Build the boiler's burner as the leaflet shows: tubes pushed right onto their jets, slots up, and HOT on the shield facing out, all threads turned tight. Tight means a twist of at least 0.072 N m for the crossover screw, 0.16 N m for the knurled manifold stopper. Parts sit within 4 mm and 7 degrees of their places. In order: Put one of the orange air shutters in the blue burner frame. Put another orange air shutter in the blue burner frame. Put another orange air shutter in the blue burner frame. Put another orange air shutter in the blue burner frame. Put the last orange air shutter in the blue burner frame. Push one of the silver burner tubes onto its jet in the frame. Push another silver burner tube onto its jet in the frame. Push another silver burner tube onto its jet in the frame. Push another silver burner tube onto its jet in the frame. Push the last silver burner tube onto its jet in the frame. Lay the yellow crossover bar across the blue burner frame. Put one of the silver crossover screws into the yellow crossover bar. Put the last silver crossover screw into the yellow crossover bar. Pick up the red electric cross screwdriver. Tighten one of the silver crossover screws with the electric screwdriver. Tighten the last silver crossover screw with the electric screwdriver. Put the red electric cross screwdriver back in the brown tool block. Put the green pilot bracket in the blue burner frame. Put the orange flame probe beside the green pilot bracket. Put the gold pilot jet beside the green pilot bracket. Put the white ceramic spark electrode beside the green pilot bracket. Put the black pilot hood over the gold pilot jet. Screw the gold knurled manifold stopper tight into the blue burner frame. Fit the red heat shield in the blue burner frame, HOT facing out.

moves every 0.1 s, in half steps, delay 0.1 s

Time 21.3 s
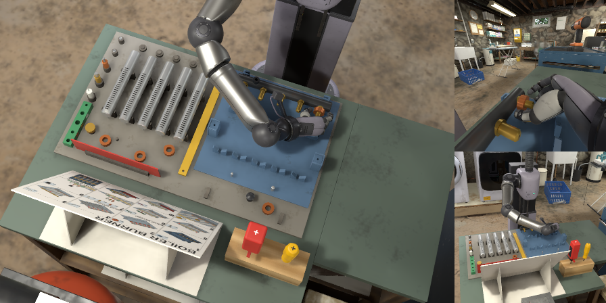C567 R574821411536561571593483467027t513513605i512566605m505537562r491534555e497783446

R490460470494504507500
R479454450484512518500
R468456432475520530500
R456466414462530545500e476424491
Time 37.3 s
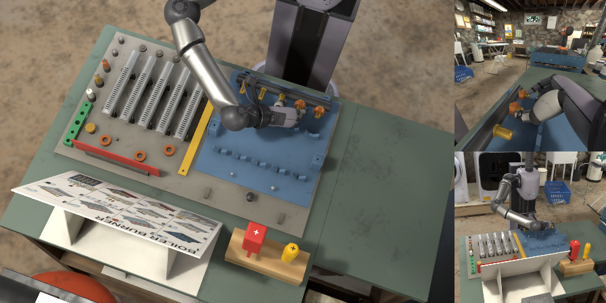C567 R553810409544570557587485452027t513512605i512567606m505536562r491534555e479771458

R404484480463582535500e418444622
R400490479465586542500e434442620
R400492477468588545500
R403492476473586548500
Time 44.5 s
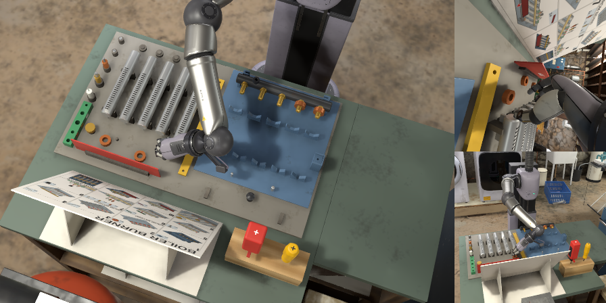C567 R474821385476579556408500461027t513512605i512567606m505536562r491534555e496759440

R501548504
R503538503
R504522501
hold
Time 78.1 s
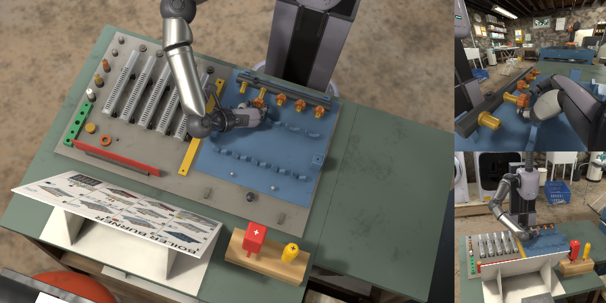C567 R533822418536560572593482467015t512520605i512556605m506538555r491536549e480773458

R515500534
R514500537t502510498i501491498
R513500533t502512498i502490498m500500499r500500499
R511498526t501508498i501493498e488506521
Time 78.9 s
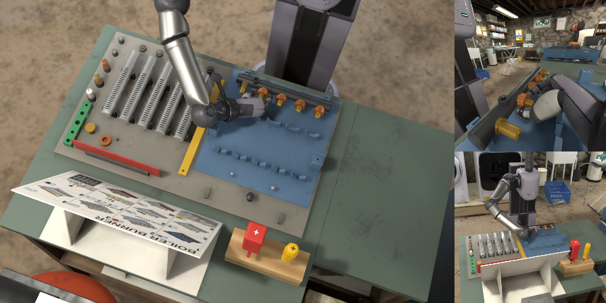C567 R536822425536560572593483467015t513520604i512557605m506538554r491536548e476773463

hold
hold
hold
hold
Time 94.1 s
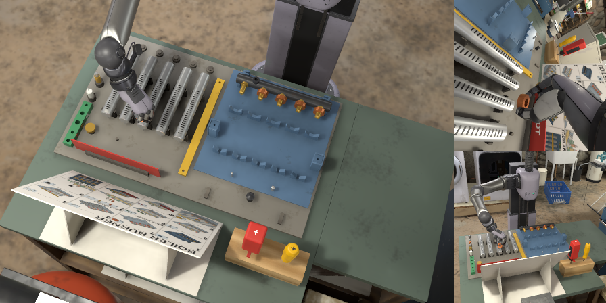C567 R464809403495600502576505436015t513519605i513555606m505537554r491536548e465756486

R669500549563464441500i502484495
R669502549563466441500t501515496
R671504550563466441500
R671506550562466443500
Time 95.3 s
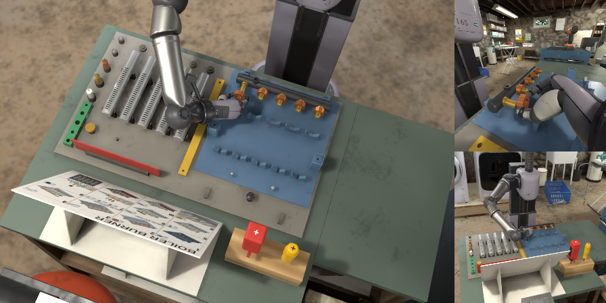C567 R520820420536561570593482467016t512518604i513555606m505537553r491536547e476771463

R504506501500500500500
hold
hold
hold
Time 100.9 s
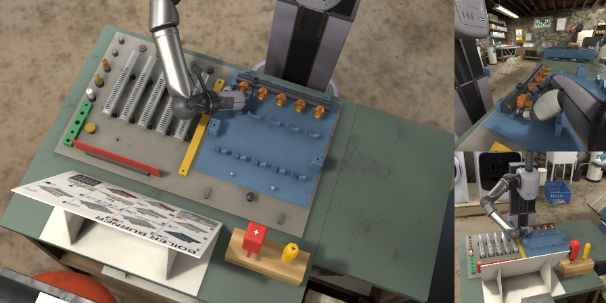C567 R523822429536561570593482467016t513518605i512555606m505537554r491535548e472770469

hold
hold
hold
hold
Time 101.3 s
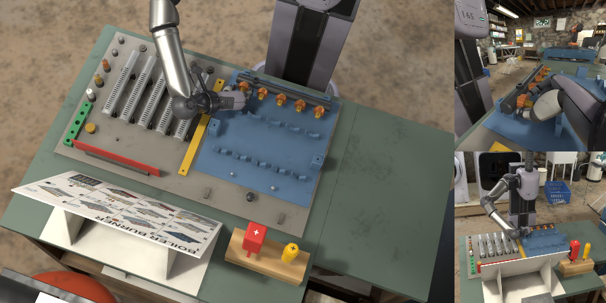C567 R523822429536561570593482467016t513518605i512555606m505537554r491535548e472770469

hold
Rt500508498m500500501
hold
hold
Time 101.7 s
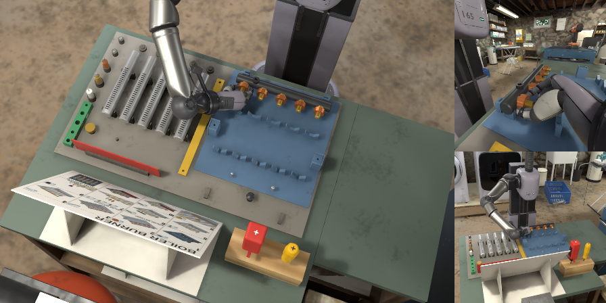C567 R523822429536561570593482467015t512519604i512555606m505537554r491535548e472770469

hold
hold
hold
Rt500504499i500497499
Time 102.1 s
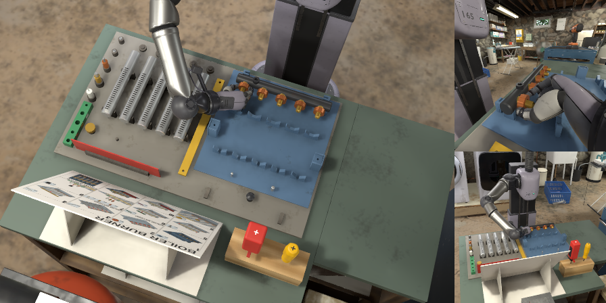C567 R523822429536561570593482467015t512519604i512555606m505537555r491535548e472770469

Rt500499500i500501500
Rt500498500i500501500
Rt500497500i500502500
Rt500496500i500504500
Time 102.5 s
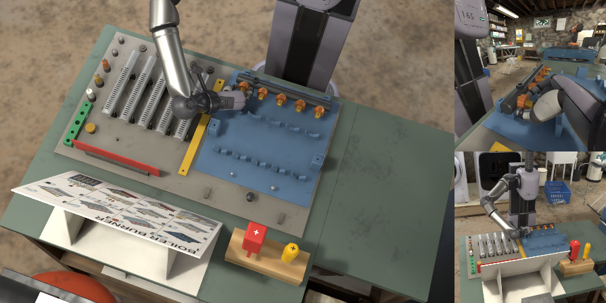C567 R523822429536561570593482467019t512516604i512557606m505537555r491536548e472770469

Rt500495500i500507500m500500502r500499502
Rt500498500m500499504r500499504
Rt500501500m500499506r500499505
Rt501502500r500499505
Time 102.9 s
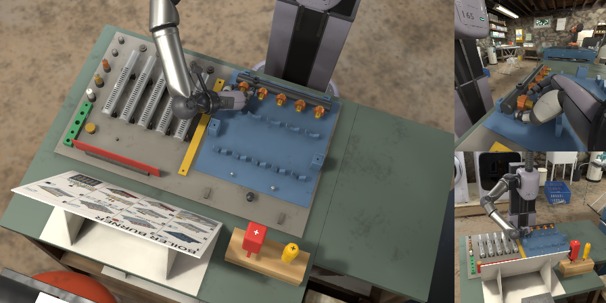C567 R523822429536561570593482467025t512513604i512564606m505536559r491534552e472770469

Rm500500503
hold
Rm500500501
Rr500500501
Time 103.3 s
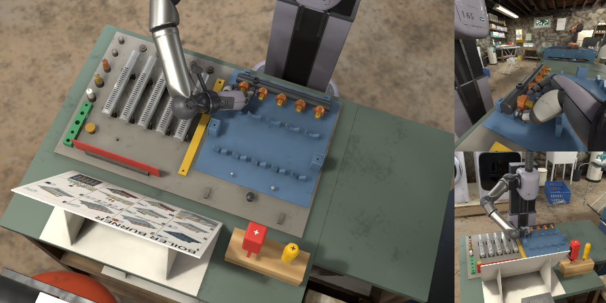C567 R523822429536561570593482467023t513515604i512564606m505536562r491534555e472770469

hold
hold
hold
R501490496
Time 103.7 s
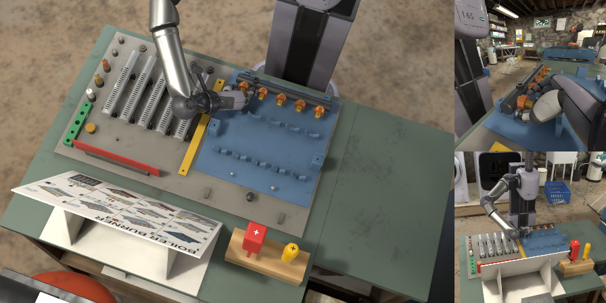C567 R523822429536561570593482467023t513515604i512564606m505536562r491534556e472770469

R498480491
R496466484e501496498
R494458477
R494458477
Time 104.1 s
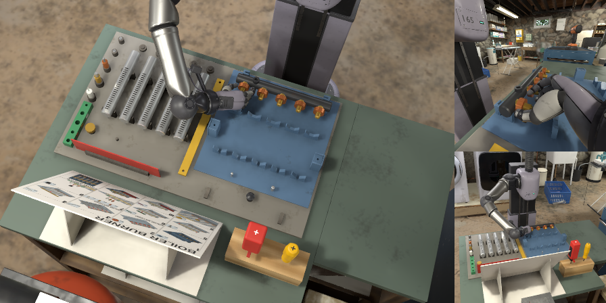C567 R523818427536561570593482467023t513515604i512564606m505536562r491534556e472770469

R495464482
R497476489
R500486494
R502494499
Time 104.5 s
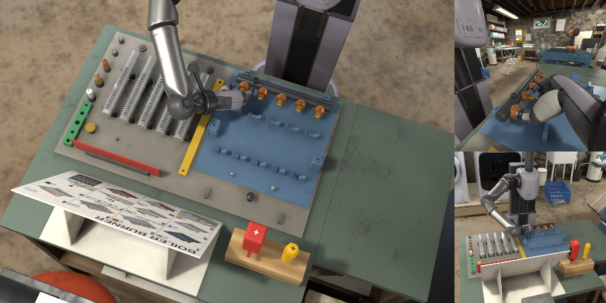C567 R521813425536561570593482467023t513515604i512564606m505536562r491534556e472768468

hold
hold
hold
hold
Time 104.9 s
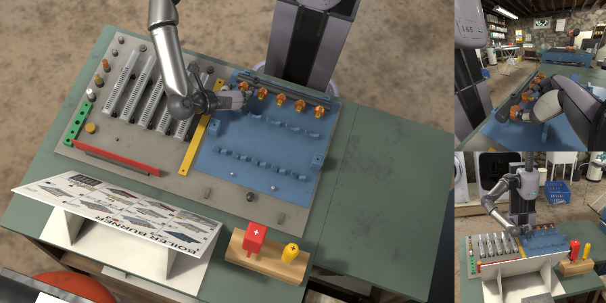C567 R522813425536561570593482467023t513515604i512564606m505536562r491534556e472768468

Rt500496501i501505501m499500506
Rt500488501i503513501m499506522
Rt500480500i505520499m499527538
Rt500479498i505516498m501547535
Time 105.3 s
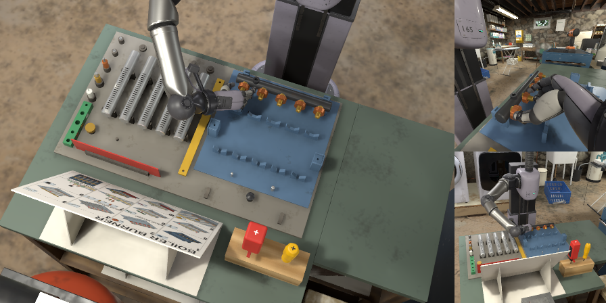C567 R522813425536561570593482467044t512504605i516578606m504542585r491534556e472768468

Ri503509499m501543520
Ri503506499m500530505
hold
hold
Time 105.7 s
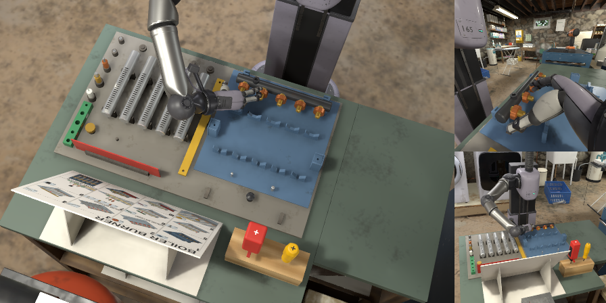C567 R522813425536561570593482467081t512490603i520589604m505588606r491534556e472768468

hold
R496496501495500503500t500509501i500496501m500496500
R486492498490502507500t500517501i500488501m500489500
R468490497475502514500i500487501m500489500
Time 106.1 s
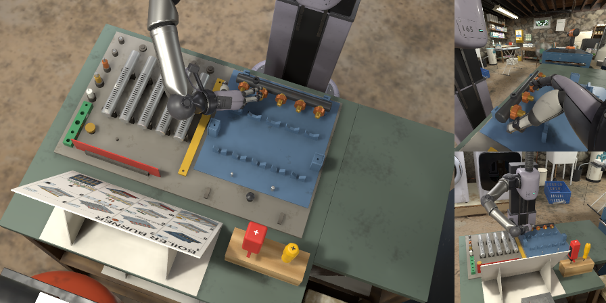C567 R521813424536563569593483467074t513498604i520583606m505584606r491534556e472768469

R449488496460504522500t500512500i500489500m500489500
R428488496443506531500t500507500i500490500m500488500
R412488495430508540500t500508500i500489500m500488500
R402492494423508544500t500506500i500501500m500500499
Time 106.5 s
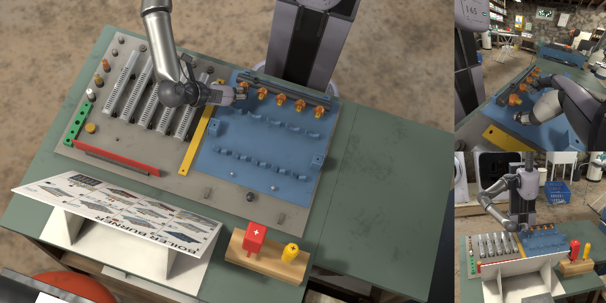C567 R510812423527583549594488468046t513511604i520569606m505569606r491534556e467762477

R402494494423508544500t500511499i500500499m500500499r500500499
R412500495430506540500t500499500i500498500m500498500r501500500
R428504496442504533500t500503500i500493500m500494500r500500499
R449508496460504524500t500497500i500497500m500498500r500500501
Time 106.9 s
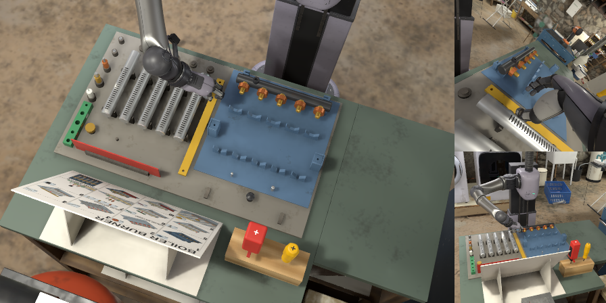C567 R495813421507599511595497467039t512515604i520566606m505567605r492534555e464758493

R470510497475502515500t500502500m500499500r499500500
R484508497t500498500i500499500m500498500r500500501
R494504500493500504500i500499500
R500502500498500501500
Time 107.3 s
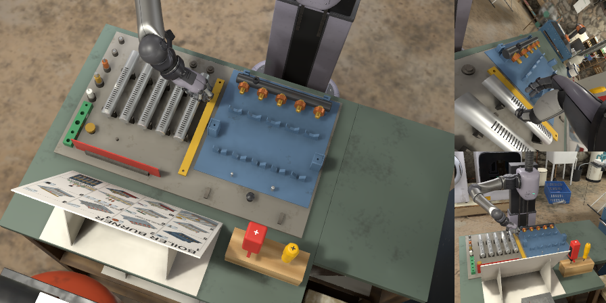C567 R490814420500600500594500467037t512515604i520564605m505564605r491534556e464758497

R502500501
hold
hold
hold
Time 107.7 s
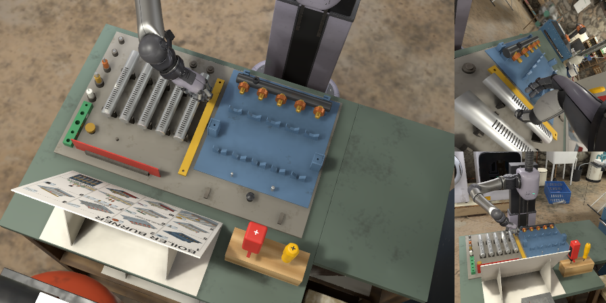C567 R490814420500600500594500467037t512514604i520564605m505564605r492534556e464758498

hold
hold
hold
hold
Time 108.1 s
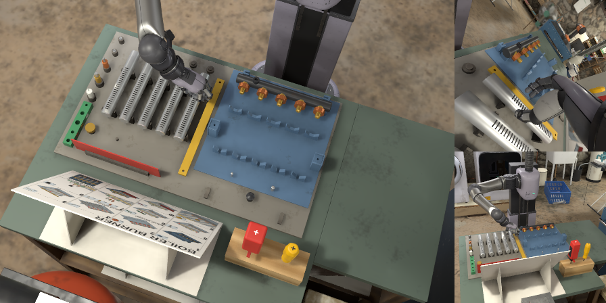C567 R490814420500600500594500467037t512514604i520564605m505564605r492534556e464758498

hold
hold
hold
R502506501
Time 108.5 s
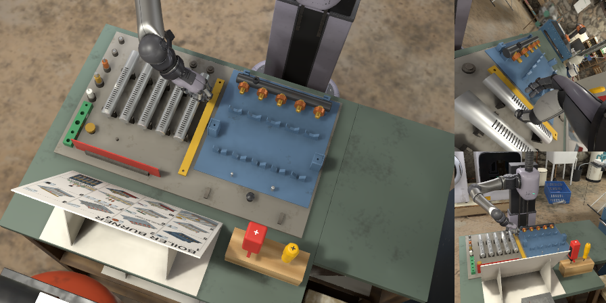C567 R490814420500600500594500467037t512514604i520564605m505564605r492534556e464758498

R501516502
R499530502
R499540502
R500540500
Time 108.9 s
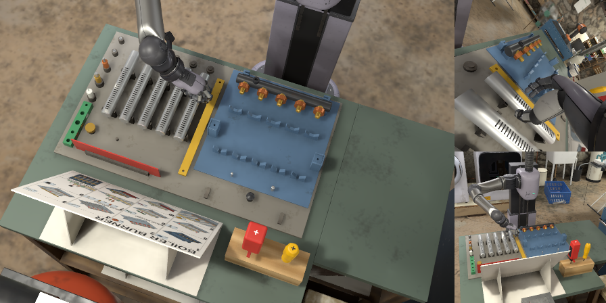C567 R490818420500600500594500467037t512514604i520564605m505564605r492534556e464758497

R502532501
hold
R502508501
R502502501
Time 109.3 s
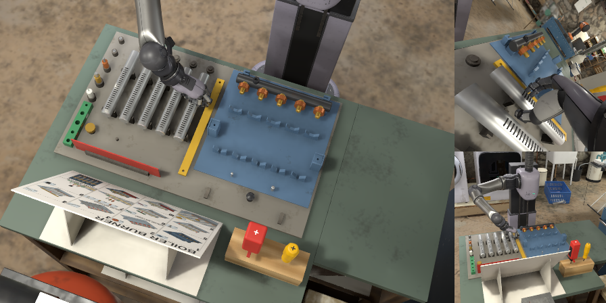C567 R490822421500600500594500467037t512514604i520564605m505564605r492534556e464759497

hold
hold
Rt500504500i500496500m500496500
Ri500495500
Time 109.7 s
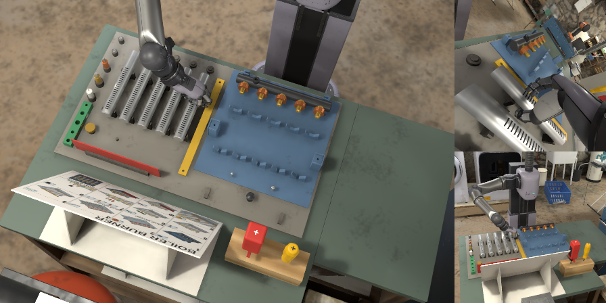C567 R490823421500600500594500467036t512515604i520563605m505563605r492534556e464759496

Rt500504500i500495500m500496500
Rt500504500i500495500m500496500
Rt500504500i500495500m500496500
Ri500495500m500496500
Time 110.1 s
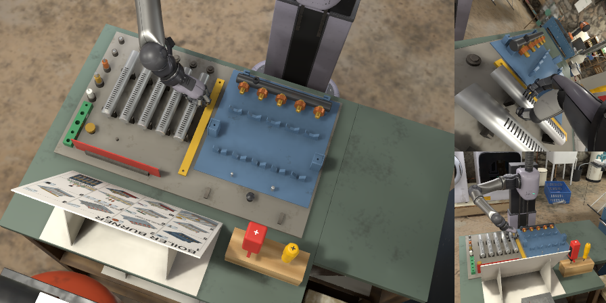C567 R490823421500600500594500467026t513520604i520557606m505558605r492534556e464759497

Rt500499500i500499500m501500500
Rt501510497i499494498m500496498r500500498
Rt502521494i498490497m500491497
Rt503527490i498486495m499488495r500500497
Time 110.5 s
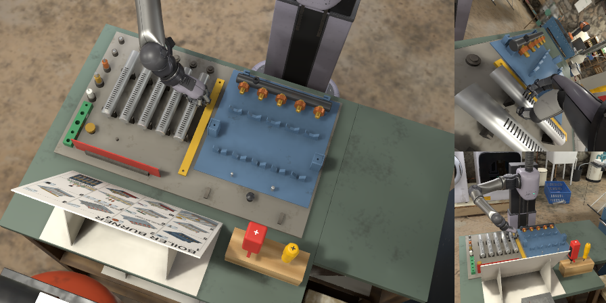C567 R490823421500600500594500467023t513521604i520556605m505557605r492534555e464759497

hold
R502492501t503526491i498485495m499487495r500500498
R502484501r500500498e501504504
R502470501r500500498
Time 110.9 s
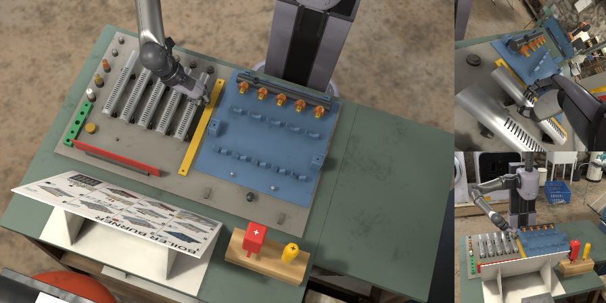C567 R490822421500600500594500467022t513522604i520556605m505556605r492534552e464759497

R504456499t503526490r500500498
R516440494
R531434486r500500498
R560438474
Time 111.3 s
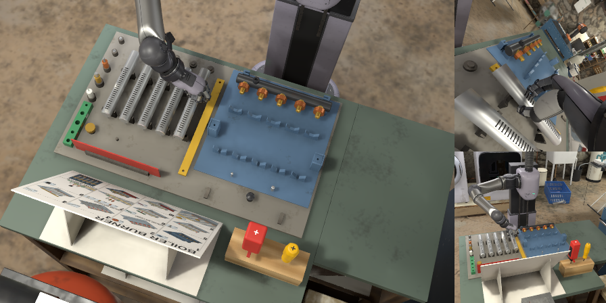C567 R492814420500600500594500467021t513522604i519556605m505556605r492534550e464758497

R590452462
R621470448r500501498
R643484440e516496411
R655492433e522498396
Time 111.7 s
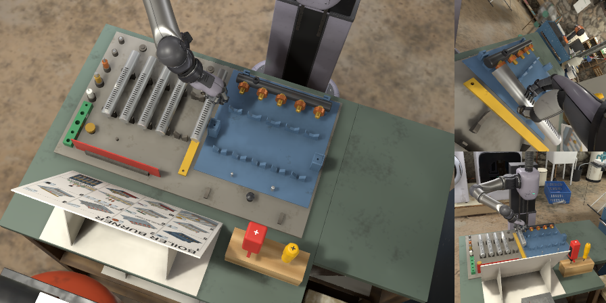C567 R508808412500600500594500467021t513522604i519556605m505556605r492534548e465756488

R659496432e532500384
R662496431r500501500e545498376
R664498431e557494375
R664498431e570496375
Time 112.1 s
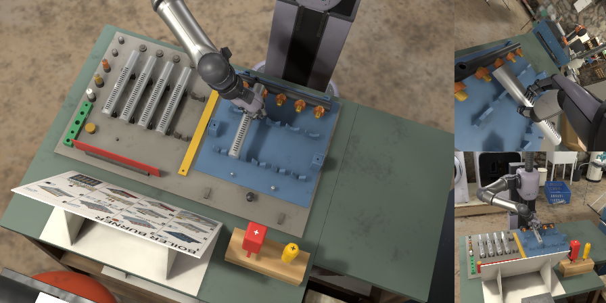C567 R533808401500600501594500467021t513522604i519556605m505556605r492535547e471756468

R661500433e582498378
R650508437
R633520445
R602534457
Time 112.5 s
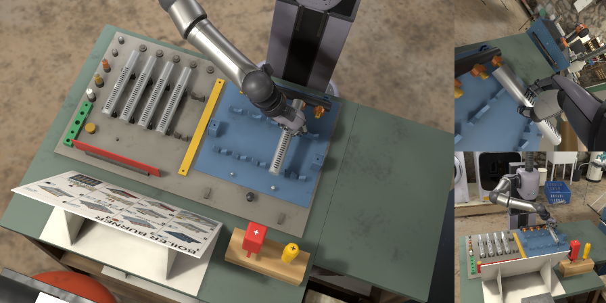C567 R557809391500600501594500467021t513522604i519556605m505556605r492536547e484756450

R573544471
R540544483
R519540493
R507524498
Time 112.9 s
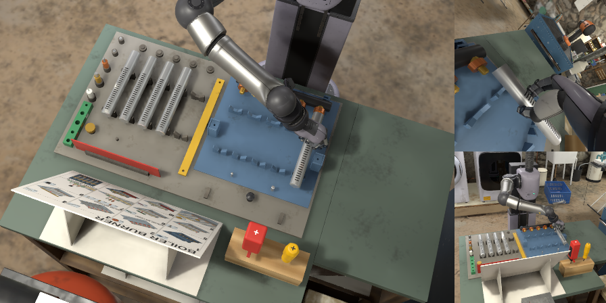C567 R566816387500600500594500467021t513522604i519556605m505556605r492536547e492758444

hold
hold
hold
hold
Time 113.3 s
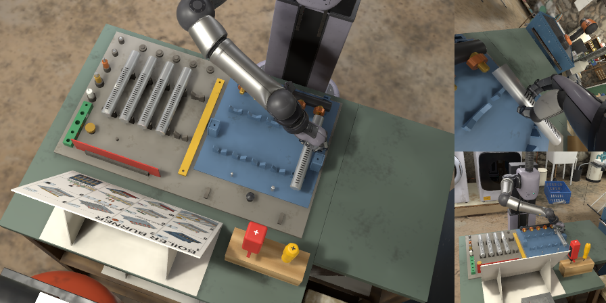C567 R566818387500600500594500467021t513522604i519556605m505556605r492536547e492759443

hold
hold
hold
hold
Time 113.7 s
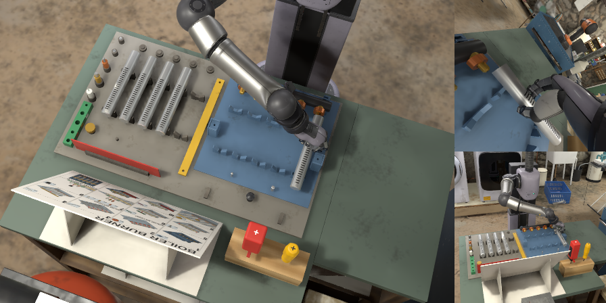C567 R566818387500600500594500467021t513522604i519556605m505556605r492536547e492759443

R501504502495500503500t502526490r500501499
R501512504491500504500e494506505
R500520506486498506500
R501526511484498506500
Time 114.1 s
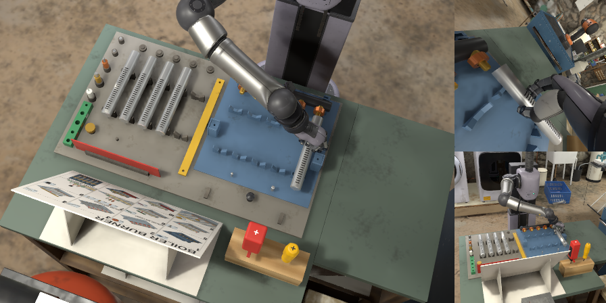C567 R566820387499600496594500467021t512522604i519556605m505556605r492536546e491760444

R502520513
R505514518491500504500
R510506524
R512500529498500501500
